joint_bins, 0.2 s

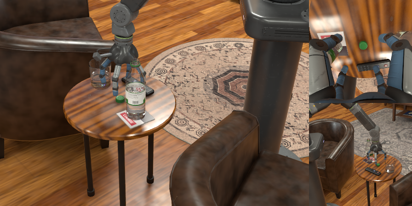R joints -37 69 -27 84 -127 -37 -96, 538 175 576, 4 8 -100, -21 -97 -9, 116, tips 0 -66 146, 66 0 147, 0 66 147, -66 0 147. Camera 354 1509 1433, 4 -82 -57, -100 -7 2

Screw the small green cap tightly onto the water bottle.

127 133 125 120 121 122 131 198 128 128 128 128 128 128 128 128 128 128 128 128
